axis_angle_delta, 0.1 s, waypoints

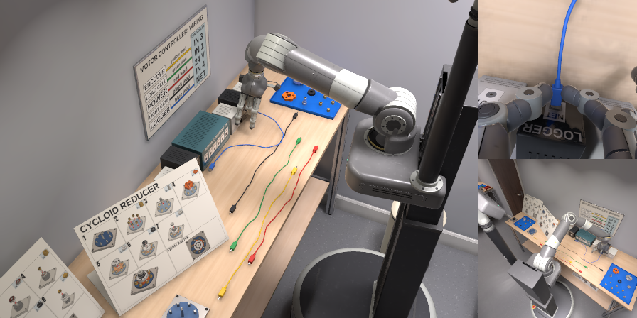R 595 -347 61, 10 -8 -99, 4 100 -7, 9, tips 0 -18 175, 30 94 176, 0 14 178, -30 95 176. Camera 126 1300 1346, 23 -70 -68, -96 -30 -1

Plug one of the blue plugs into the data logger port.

position: 0.2 0.1 0.0; rotation: -0.13 -0.80 -0.58 0.4; gripper: 1.2; thumb: 0.0 -0.1 0.0; index: 0.0 -0.1 0.0; middle: 0.0 0.2 0.0; ring: 0.0 0.0 0.0
